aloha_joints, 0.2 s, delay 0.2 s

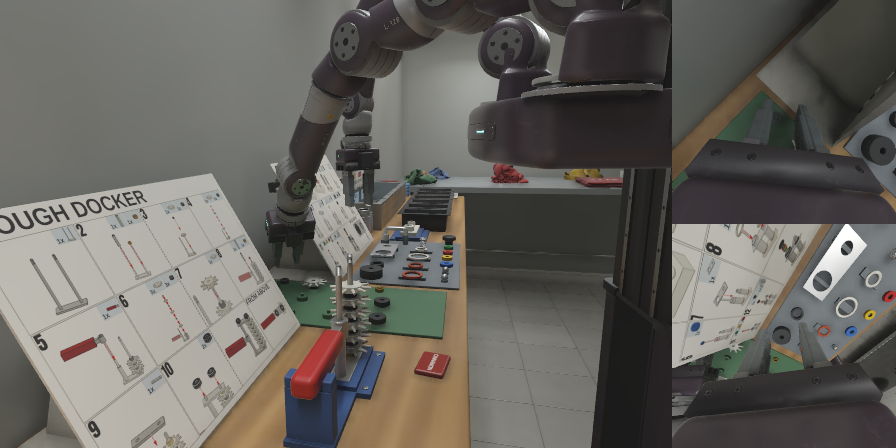R joints 28 40 16 110 0 14 -155, 367 -353 169, -2 1 -100, -80 -60 1, 41. L joints -37 79 14 53 74 14 85, 513 -214 63, 25 -48 -84, -88 -47 0, 33. Torso joints 887. Base. Camera 246 719 326, 16 -97 -19, -99 -16 -2
[-0.641, 1.382, 0.236, 0.929, 1.286, 0.245, 1.488, 0.35, 0.489, 0.704, 0.282, 1.927, -0.001, 0.248, -2.706, 0.43, 0.887, 0.000, 0.000, 0.000]

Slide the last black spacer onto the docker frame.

[-0.641, 1.383, 0.236, 0.929, 1.285, 0.245, 1.488, 0.35, 0.489, 0.693, 0.297, 1.947, -0.019, 0.192, -2.681, 0.43, 0.887, 0.000, 0.000, 0.000]
